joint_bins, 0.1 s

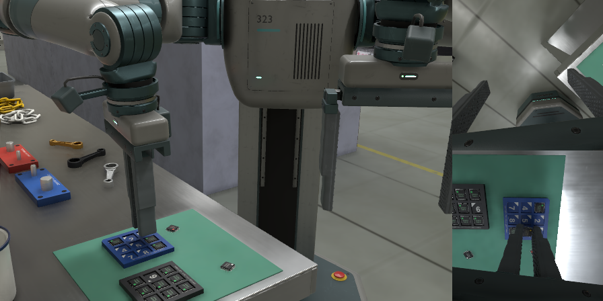R joints 100 37 -100 88 -80 86 -72, 669 -228 36, -3 3 -100, -86 -52 1, 15. L joints 95 12 -79 59 -92 103 -133, 744 81 117, 0 0 -100, 0 -100 0, 128. Torso joints 542. Camera 1302 -79 377, -94 -5 -34, -6 100 0

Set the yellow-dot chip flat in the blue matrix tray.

127 128 128 127 127 127 123 27 128 128 128 128 128 128 128 255 128
